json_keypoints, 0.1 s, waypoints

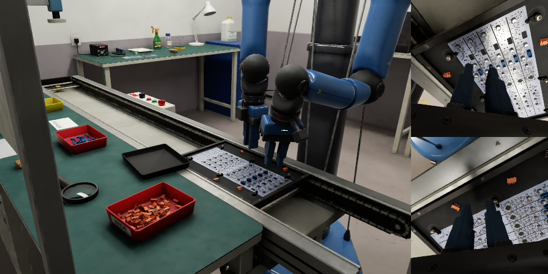R 352 -42 831, 0 -1 -100, 47 88 -1, 20. L 430 78 837, -10 -18 -98, 69 -72 6, 20. Base. Camera 1154 443 1215, -72 -59 -37, -64 77 0
{"right": {"points": [351.6, -40.7, 950.9, 342.3, -59.3, 831.0, 361.2, -23.8, 830.8]}, "left": {"points": [442.2, 99.4, 954.8, 443.8, 63.2, 838.6, 415.9, 92.1, 836.2]}, "base": [0.0, 0.0, 0.000]}

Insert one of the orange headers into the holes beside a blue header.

{"right": {"points": [361.0, 9.2, 932.9, 351.5, -8.3, 812.9, 370.7, 27.1, 813.0]}, "left": {"points": [445.1, 131.7, 958.9, 453.9, 91.5, 844.4, 414.6, 99.7, 845.5]}, "base": [0.1, 0.1, 0.000]}
